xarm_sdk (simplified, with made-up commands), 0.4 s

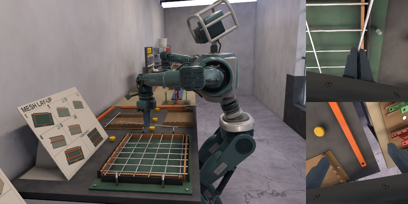R 329 -339 160, -1 0 -100, -19 -98 1, 110. L 359 307 81, 0 -1 -100, -24 -97 1, 3. Base. Camera 146 1391 436, 16 -96 -22, -99 -15 -5
right.set_servo_cartesian([329.3, -339.2, 160.4, 179.7, 0.3, -11.1])
right.set_gripper_position(850)
left.set_servo_cartesian([359.1, 306.8, 81.2, 179.7, -0.3, -14.1])
left.set_gripper_position(23)
base.move(0.0, 0.0, 0.0)

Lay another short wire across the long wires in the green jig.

right.set_servo_cartesian([329.2, -339.1, 160.4, 179.6, 0.3, -11.1])
left.set_servo_cartesian([318.8, 355.4, 81.3, 179.8, -0.4, -1.4])
left.set_gripper_position(0)
